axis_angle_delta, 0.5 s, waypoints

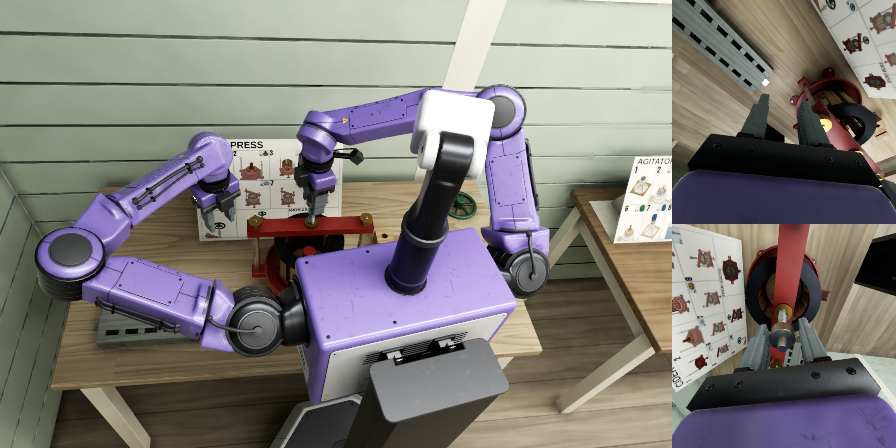R 399 55 340, 0 0 -100, -99 -16 0, 41. L 420 270 300, 0 0 -100, 44 -90 0, 41. Base. Camera -317 287 1198, 58 -24 -78, -27 -96 9

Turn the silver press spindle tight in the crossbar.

right position: 0.0 0.1 -0.1; rotation: 0.00 0.00 1.00 69.3
left position: 0.0 0.0 0.0
